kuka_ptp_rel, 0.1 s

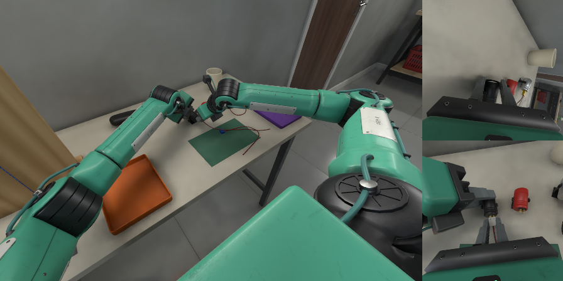R joints 61 71 -66 115 -123 60 41, 623 -374 843, 61 9 -78, 13 -99 -1, 15. L joints 71 -22 -67 45 -130 54 77, 691 -355 837, 39 -56 -73, 10 -76 64, 34. Torso joints 511. Camera 120 -52 1304, 57 -42 -70, -59 -80 0

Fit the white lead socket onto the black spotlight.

R: PTP_REL {A1 0.08, A2 -0.32, A3 0.03, A4 -0.40, A5 0.05, A6 0.06, A7 -0.19}
R: GRIP(0.4)
L: PTP_REL {A1 0.00, A2 -0.02, A3 0.01, A4 -0.06, A5 0.03, A6 -0.02, A7 -0.04}
L: GRIP(0.0)
